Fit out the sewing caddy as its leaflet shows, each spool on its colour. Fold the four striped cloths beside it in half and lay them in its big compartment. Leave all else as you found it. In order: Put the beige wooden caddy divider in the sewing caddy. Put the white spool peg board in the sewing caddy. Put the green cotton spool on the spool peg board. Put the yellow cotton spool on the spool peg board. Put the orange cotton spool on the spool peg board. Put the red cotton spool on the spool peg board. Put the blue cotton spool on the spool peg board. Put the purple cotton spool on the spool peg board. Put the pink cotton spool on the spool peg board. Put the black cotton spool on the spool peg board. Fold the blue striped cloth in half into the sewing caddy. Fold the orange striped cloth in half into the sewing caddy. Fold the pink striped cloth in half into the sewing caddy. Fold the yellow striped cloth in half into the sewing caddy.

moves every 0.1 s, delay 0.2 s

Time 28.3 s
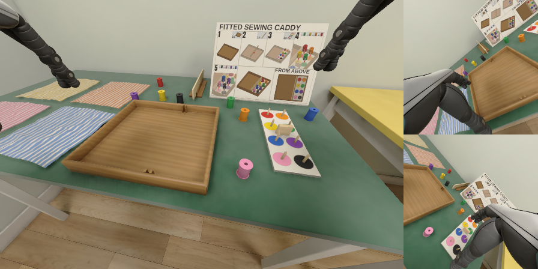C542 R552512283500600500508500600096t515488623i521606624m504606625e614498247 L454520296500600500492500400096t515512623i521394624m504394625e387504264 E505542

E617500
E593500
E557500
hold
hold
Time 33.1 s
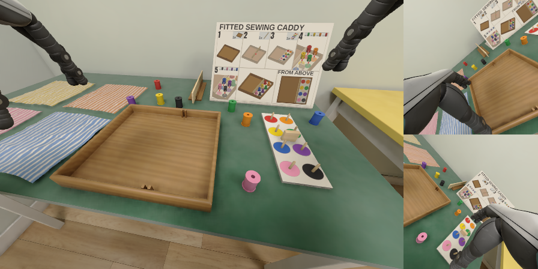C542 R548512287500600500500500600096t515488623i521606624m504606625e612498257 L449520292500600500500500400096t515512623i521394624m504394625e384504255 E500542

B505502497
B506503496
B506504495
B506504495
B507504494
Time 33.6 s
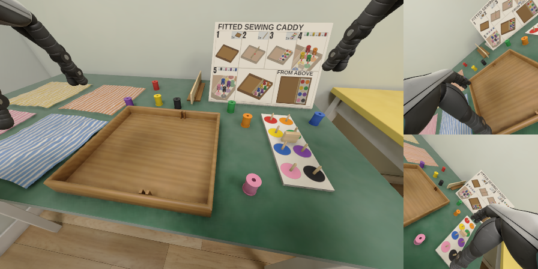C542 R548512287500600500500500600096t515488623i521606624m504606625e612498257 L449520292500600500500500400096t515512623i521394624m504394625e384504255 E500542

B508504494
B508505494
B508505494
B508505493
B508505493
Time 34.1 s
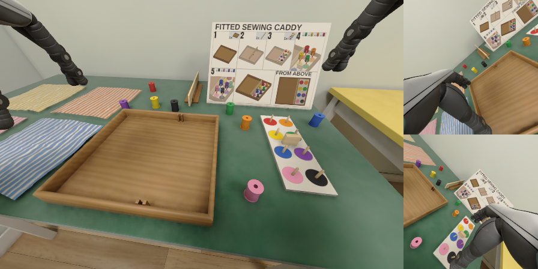C542 R548512287500600500500500600096t515488623i521606624m504606625e612498257 L449520292500600500500500400096t515512623i521394624m504394625e384504255 E500542

B509505493
B509505493
B509505493
B509505493
B509506493
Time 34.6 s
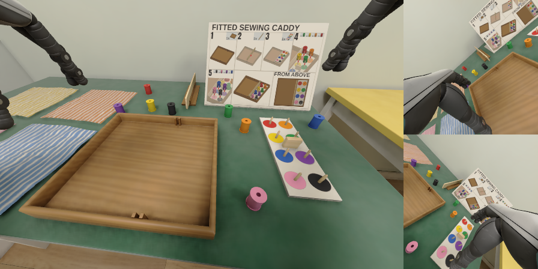C542 R548512287500600500500500600096t515488623i521606624m504606625e612498257 L449520292500600500500500400096t515512623i521394624m504394625e384504255 E500542

B509506493
B508505493
B508504493
B508504494
B507504495
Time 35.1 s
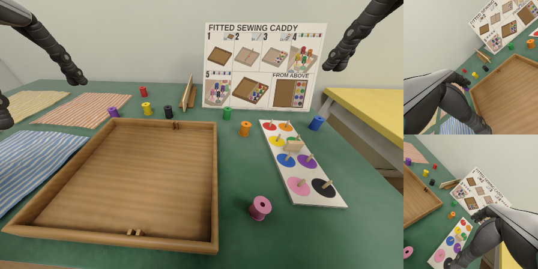C542 R548512287500600500500500600096t515488623i521606624m504606625e612498257 L449520292500600500500500400096t515512623i521394624m504394625e384504255 E500542

B506504495
B506504495
B506503495
B505503496
B504503497
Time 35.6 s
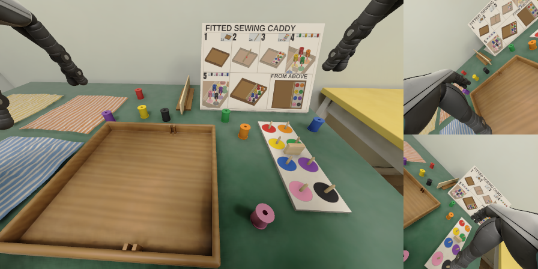C542 R548512287500600500500500600096t515488623i521606624m504606625e612498257 L449520292500600500500500400096t515512623i521394624m504394625e384504255 E500542

B504502497
B503501498
B502501498
hold
hold
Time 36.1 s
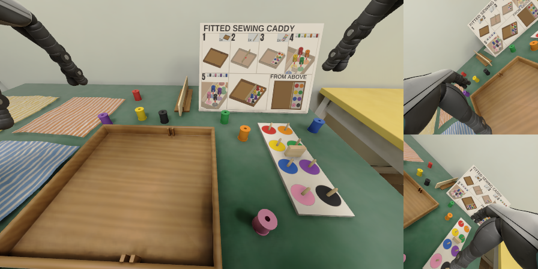C542 R548512287500600500500500600096t515488623i521606624m504606625e612498256 L449520292500600500500500400096t515512623i521394624m504394625e384504255 E500542

hold
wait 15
L502501505501503501500t500498501i500502501m500503500
L505502511502506502500t500492501i500508501m500508500
L508504517502510503500t500489501i500511501m500512500
L509505520503512504500t500488500i500513500m500512500
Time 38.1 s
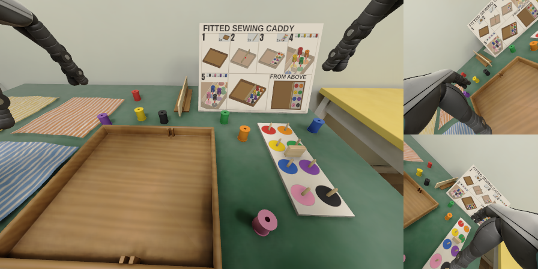C542 R548512287500600500500500600096t515488623i521606624m504606625e612498257 L449520294499600501497501400096t515511623i521395625m504395625e385505256 E500542

L510505522503513505500t500488500i500511500m500512500
L510505522503513504500t500488500i500512500m500512500
L510505522504514504500t500486500i500512500m500512500
L510505522504514504500t500487500i500512500m500512500
L510505523503513504500t500489500i500512500m500512500
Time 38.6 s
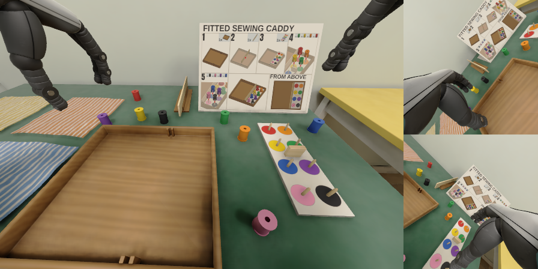C542 R548512287500600500500500600096t515488623i521606624m504606625e612498257 L453523304493600506478504403068t515495624i521413625m504412625e387507260 E500542

L510505523503513505500t500490500i500505500m500510500
L510506522504513505500t500498500i500505500m500505500e506502508
L509505522504513504500t500498500i500503500m500503500
L509505521504513504500t500501500i500501500m500501500
L510506522503514504500t500494499i500504499m500503499
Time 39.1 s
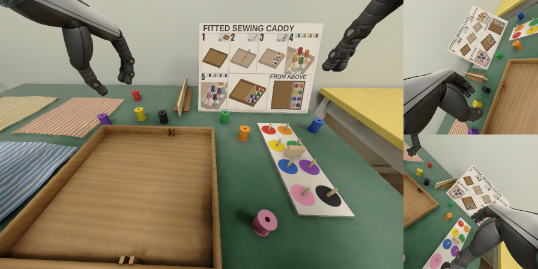C542 R548513287500600500500500600096t515488623i521606624m504606625e612498257 L459526317486598515452507413037t515479624i521427625m504428625e391510267 E500542

L510505522503514504500t500499500i500501500m500501500
L509505522504513504500t500497500i500503500m500501500
L509505522504513504500t500492499i500506499m500503500
L509505522503513504500t500499500i500499500m500499500
L510505522503513504500t500501500i500498500m500499500
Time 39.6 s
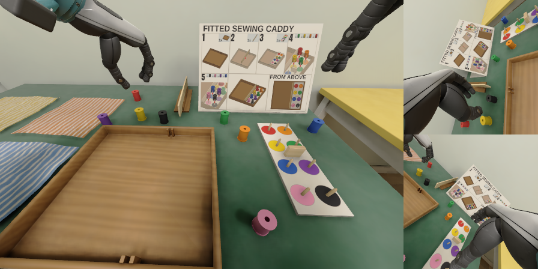C542 R548513287500600500500500600096t515488623i521606624m504606625e612498257 L464529330484595525431507428032t515477624i521431625m504430625e395513273 E500542

L510505522504513505500
L509506522504513505500
L509506522504514504500
L509507523504514504500e511505509
L509508524504513504500e514503510
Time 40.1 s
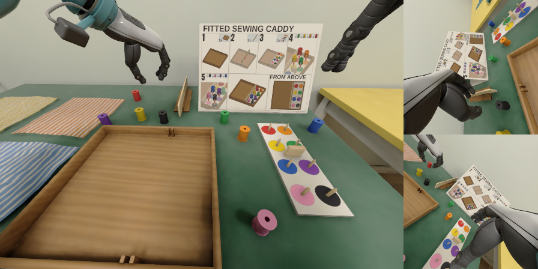C542 R548513287500600500500500600096t515488623i521606624m504606625e612498257 L468531341483593533416504445031t515476624i521430625m504430625e400516278 E500542

L510510526504513503500
L510512527504513503500
L509515528505513503500
L509517530505514502500
L510520532506514502500
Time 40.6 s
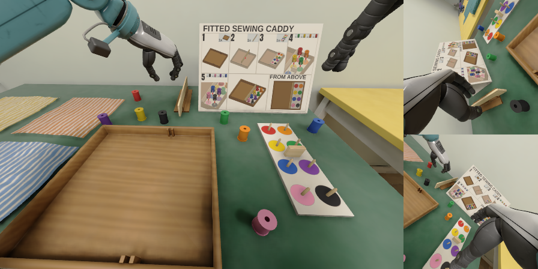C542 R548512287500600500500500600096t515488623i521606624m504606625e612498257 L474536356487589544405501470032t515476624i521430625m504430625e410521285 E500542

L510522534506513501500
L509521531505512501500
L507518527505510501500
L506514521504508501500
L504510516503506501500
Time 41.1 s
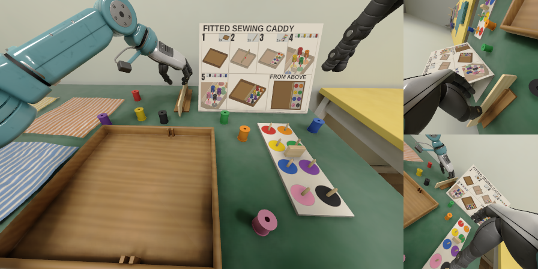C542 R548512287500600500500500600096t515488623i521606624m504606625e612498257 L479546371496585553400500492032t515476624i521430625m504430625e420527290 E500542

L502505508502503500500
hold
L500500500
hold
hold
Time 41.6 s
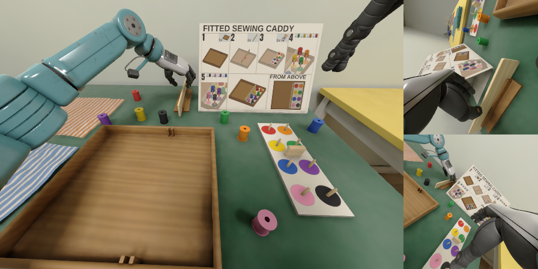C542 R548512287500600500500500600096t515488623i521606624m504606625e612498257 L481550378501582557400500501032t515476624i521430625m504430625e428529293 E500542

L500504501
L500508503
L500512505
L500514506
L500516506
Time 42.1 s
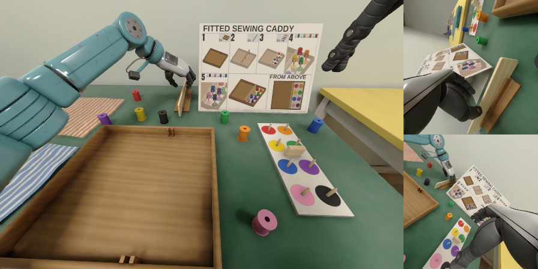C542 R548513287500600500500500600096t515488623i521606624m504606625e612498257 L481553379500582557400500501032t515476624i521430625m504430625e429531293 E500542

L500515506
L500512504
L500508503
hold
L500501500
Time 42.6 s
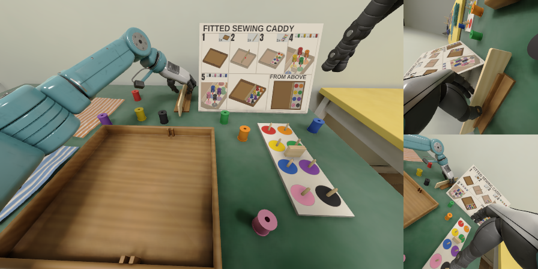C542 R548512287500600500500500600096t515488623i521606624m504606625e612498257 L481560382500582557400500501032t515476624i521430625m504430625e431534294 E500542

hold
hold
hold
Lt500496500i500504500m500505500
hold
Li500504500
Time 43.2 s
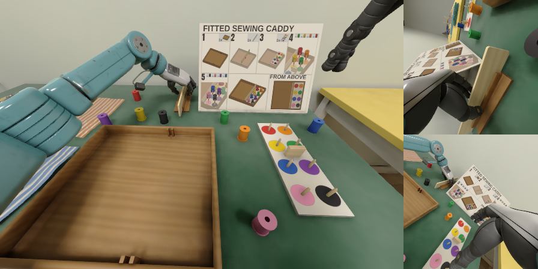C542 R548512287500600500500500600096t515488623i521606624m504606625e612498257 L481561382500582557400500501032t515476624i521430625m504430625e431534294 E500542

Lt500497500i500504500m500505500
Lt500497500i500504500m500505500
Lt500497500i500504500m500505500
Lt500497500i500504500m500505500
Lt500497500i500504500m500505500
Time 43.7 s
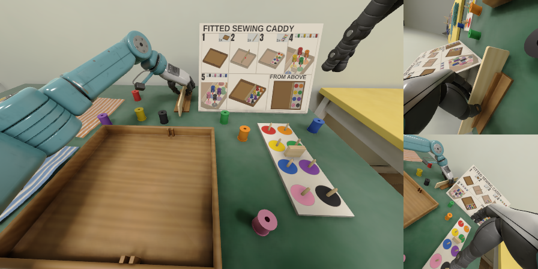C542 R548512287500600500500500600096t515488623i521606624m504606625e612498257 L481560382500582557400500501019t516471624i521437625m504438625e431534294 E500542

Lt500497500i500504500m500505500
Lt499496500i500505500m500505500
Li500505500m500505500
Lt500496500i500505500m500505500
Lt500496500i500505500m500504500
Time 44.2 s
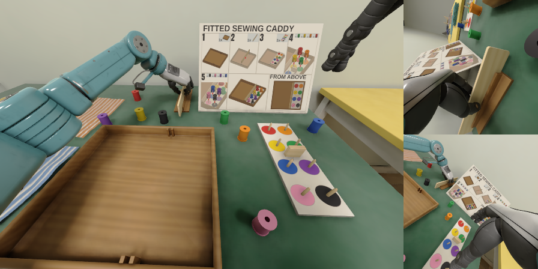C542 R548512287500600500500500600096t515488623i521606624m504606625e612498257 L481560382500582557400500501009t516467624i521442625m504444625e431534294 E500542

Lt501500500i500503500m500501499
Lt501491497i500505498m500503498
Lt502481493i499511495m500506496
Lt503474489i499514492m500509495
Lt503476490
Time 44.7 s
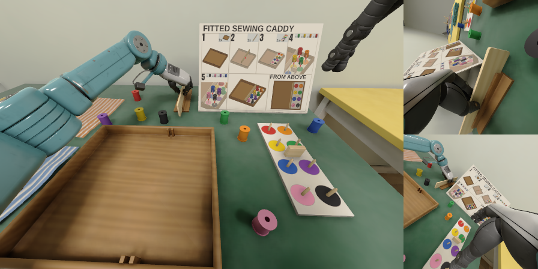C542 R548513287500600500500500600096t515488623i521606624m504606625e612498257 L481560382500582557400500501003t515465624i521447625m504447625e431534294 E500542

Lt503476490i498515493m501510496
hold
hold
Lt503476490
hold
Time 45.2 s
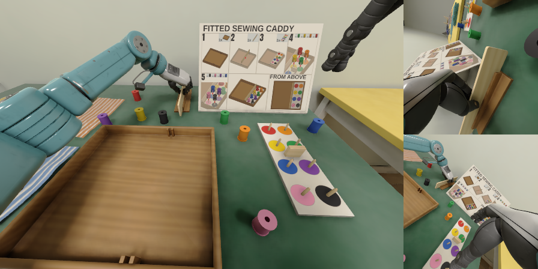C542 R548512287500600500500500600096t515488623i521606624m504606625e612498257 L481560382500582557400500501000t515463624i517448624m503448625e431534294 E500542

hold
hold
L500496500
L500491500t502475489m501508495
L500486500
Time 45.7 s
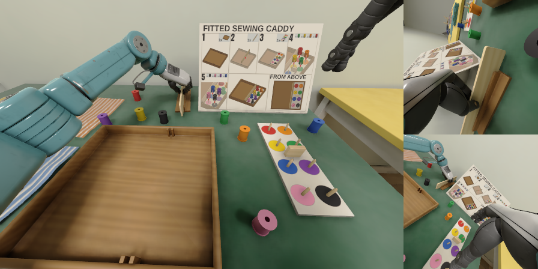C542 R548512287500600500500500600096t515488623i521606624m504606625e612498257 L481560382500582557400500501000t515463624i517448624m504449625e431534294 E500542

L500484500
L500483498t501476490
L501483496e498488498
L500484493
L499485490
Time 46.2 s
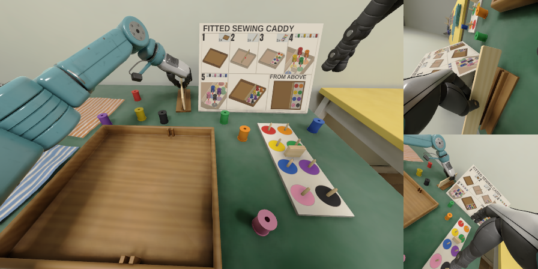C542 R548512287500600500500500600096t515488623i521606624m504606625e612498257 L481552381500582557400500501000t515463624i517447625m504449625e433529293 E500542

L499488490
L500490491t500476490i503516493m501508496
L500492493
L500494495500501500500
hold
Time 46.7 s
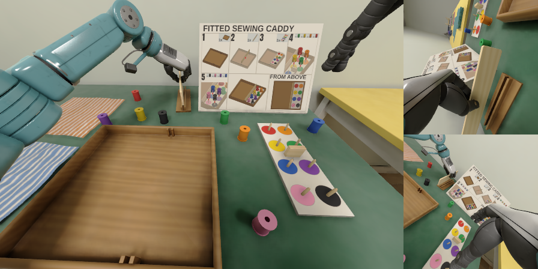C542 R548513287500600500500500600096t515488623i521606624m504606625e612498257 L481546377500582557400500501000t515463624i518447625m504449625e427527292 E500542

L500499499
Lt499477490
hold
hold
B496501499
B484504498
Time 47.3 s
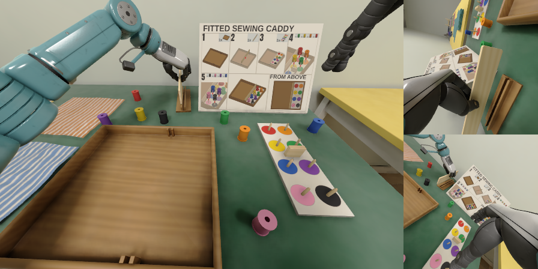C542 R548512287500600500500500600096t515488623i521606624m504606625e612498257 L481545376501582557400500501000t515463624i518447625m504449625e427526292 E500542

B469507496
B457509495
B453510494
Lt498477490 B457510494
B468508495
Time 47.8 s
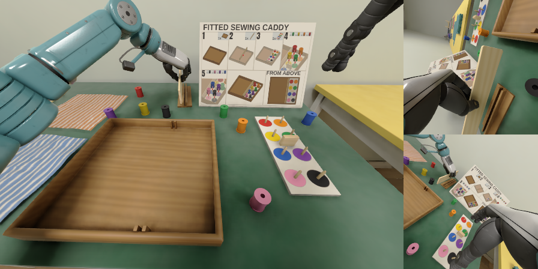C542 R548512287500600500499500600096t515488623i521606624m504606625e612498254 L481545376501582557400500501000t515463624i518447625m504448625e426526289 E500542

B483504498
hold
hold
hold
hold
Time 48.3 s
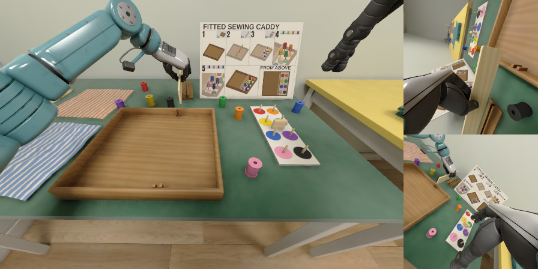C542 R548513287500600500500500600096t515488623i521606624m504606625e612498257 L481545376501582557400500501000t514463624i518447625m504448625e427527292 E500542

hold
hold
L500500492
L499500483500501500500
L498500474500502501500
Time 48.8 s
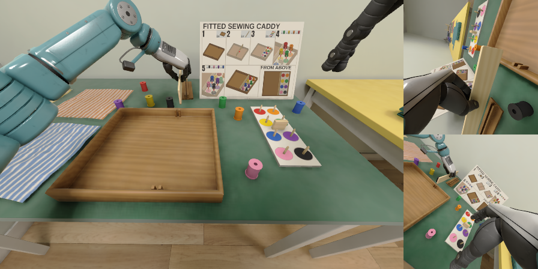C542 R548512287500600500500500600096t515488623i521606624m504606625e612498257 L481545376501582557400500501000t514463624i518447625m504448625e425527292 E500542

L499501467500503501500t497477490
L499501464500503501500
L499500464e472501489
L499500464500502501500e475499488
L499500464500503501500e478499489
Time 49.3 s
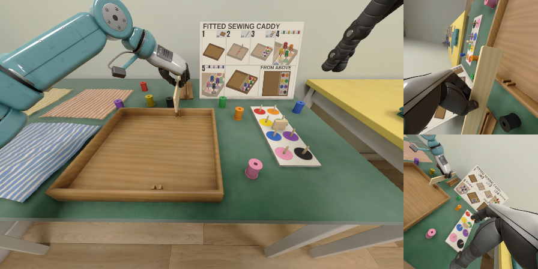C542 R548512287500600500500500600096t515488623i521606624m504606625e612498257 L480545360502582558400499505000t513463624i518447625m504448626e410529287 E500542

L499500464499503501500e480500489
L499501465499503501500e482500489
L499500465500503500500e483499489
L499500464500503500500
L499502465499503501500
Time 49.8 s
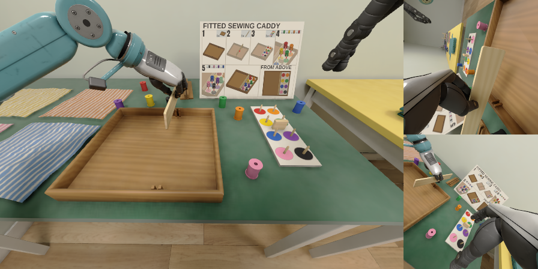C542 R548513287500600500500500600096t515488623i521606624m504606625e612498257 L480545341503581558400497509000t513462623i518447625m504448626e399529280 E500542

L499502465
L499503465499502501500
L499506466
L500509470
L500510474m501510494e490500491
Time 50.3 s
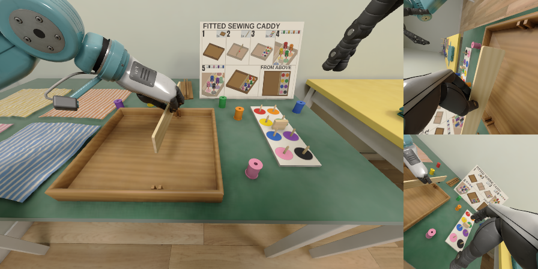C542 R548512287500600500500500600096t515488623i521606624m504606625e612498257 L479546322504582558401496513000t513462623i518447625m504448626e391529275 E500542

L500508480
L500505486
L500503493
hold
L500500499
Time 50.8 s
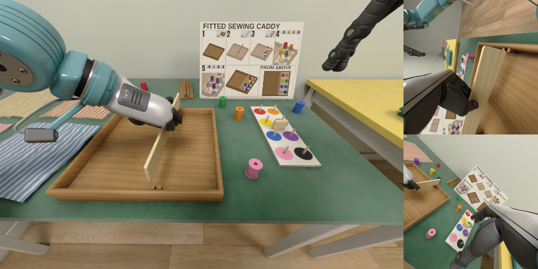C542 R548512287500600500500500600096t515488623i521606624m504606625e612498257 L479550311504582557401496513000t513462623i518447625m504447625e388529272 E500542

hold
hold
L500500501500500499500
hold
L500501500501499498500
L500502500501498497500
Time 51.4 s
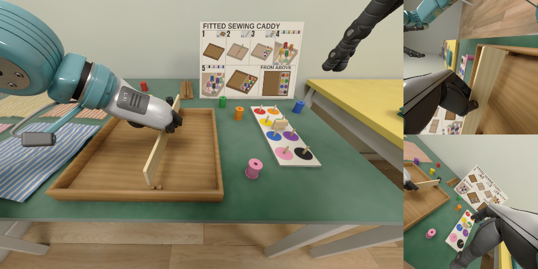C542 R548512287500600500500500600096t515488623i521606624m504606625e612498257 L480551311505582557401496514000t513462623i518447625m504447625e388530272 E500542

L499502500500497496500
L500501500500498496500
L500501500500498497500
L500502500500498497500
hold
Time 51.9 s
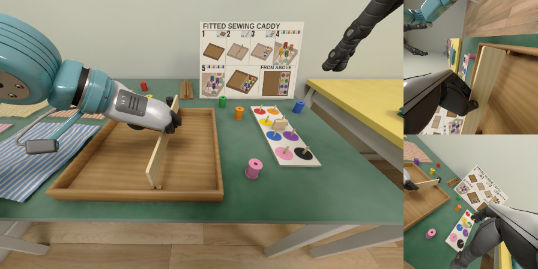C542 R548512287500600500500500600096t515488623i521606624m504606625e612498257 L480551311508581558401502510000t513462623i518447625m504447625e386532270 E500542

L500501500500499498500
L500500500
hold
hold
hold
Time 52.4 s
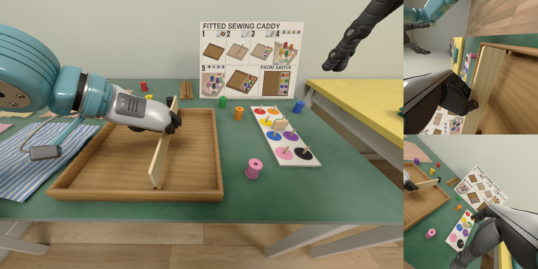C542 R548512287500600500500500600096t515488623i521606624m504606625e612498257 L479552311509581558400505508000t513462623i518447625m504447625e385533269 E500542

L500501500
L500502500
L500503499
L500504499
L500504500
L500503500
L500503500
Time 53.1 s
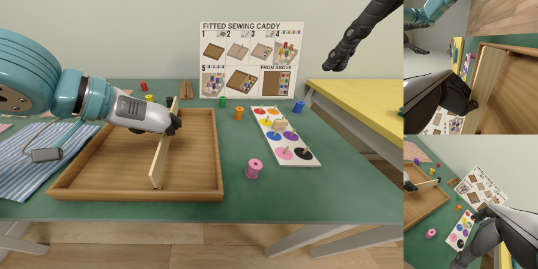C542 R548512287500600500500500600096t515488623i521606624m504606625e612498257 L480553310509581558400505508000t513462623i518447625m504448625e385533269 E500542

L499503500
L499503500
L500502500
hold
hold
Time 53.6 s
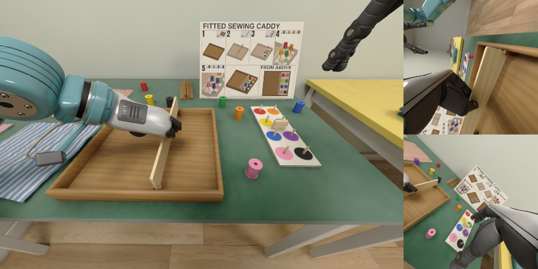C542 R548512287500600500500500600096t515488623i521606624m504606625e612498257 L479555310509581558400505508000t513462623i518447625m504448625e384534269 E500542

L500500500
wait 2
L500501500
L500502500
L500503500499500500500
L500504500
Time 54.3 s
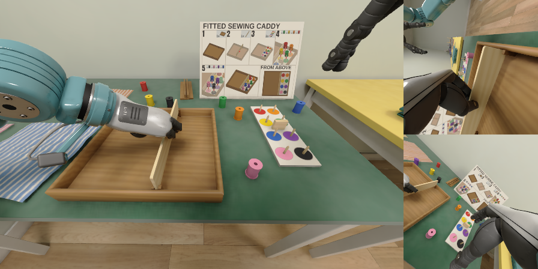C542 R548512287500600500500500600096t515488623i521606624m504606625e612498257 L479556310509581558400505508000t513462623i518447625m504447625e385534269 E500542

L500505500
L500505500
L500504501
L500504501
L500504500
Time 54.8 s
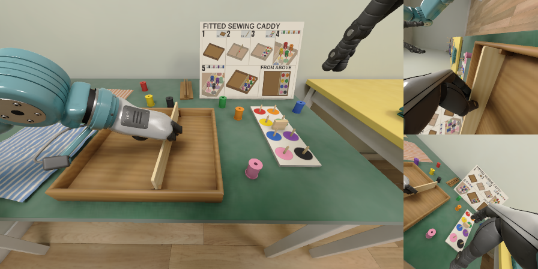C542 R548512287500600500500500600096t515488623i521606624m504606625e612498257 L479558311509582557400505508000t513462623i518447625m504447625e384536269 E500542

L500505499
L500504500
L500504500
hold
L500502500
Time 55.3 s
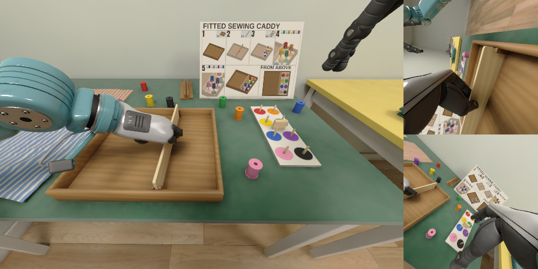C542 R548512287500600500500500600096t515488623i521606624m504606625e612498257 L479560311509581557400505508000t513462623i518447625m504447625e384537269 E500542

L500503500
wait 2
L500501500t499489496i502509497m501505498
Lt501500500i500501500m500501500
L500501500t500501500i500499500m500499500
Lt500501500i499498500m500498500
Lt500501499i499498499m500498499
Lt500502500i499497500m500497500
